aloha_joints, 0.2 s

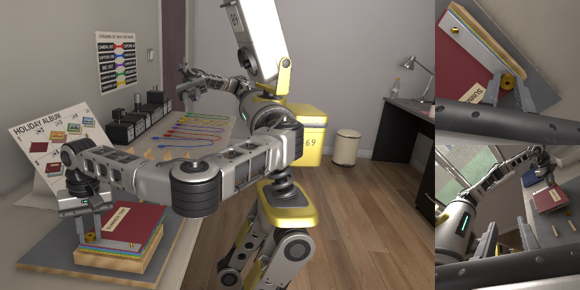R joints 74 93 -59 131 -15 57 -44, 280 -153 335, -2 97 -25, 93 -7 -36, 35. L joints 84 48 -85 84 -94 90 146, 509 282 91, 0 0 -100, 93 36 0, 24. Torso joints 429. Base. Camera 262 888 545, -7 -94 -34, -100 6 4
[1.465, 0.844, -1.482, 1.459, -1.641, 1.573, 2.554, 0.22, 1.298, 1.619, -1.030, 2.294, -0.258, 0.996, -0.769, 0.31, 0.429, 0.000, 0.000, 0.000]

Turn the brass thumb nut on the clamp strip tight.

[1.464, 0.844, -1.481, 1.459, -1.642, 1.574, 2.066, 0.00, 1.298, 1.619, -1.030, 2.294, -0.258, 0.996, -0.769, 0.31, 0.429, 0.000, 0.000, 0.000]
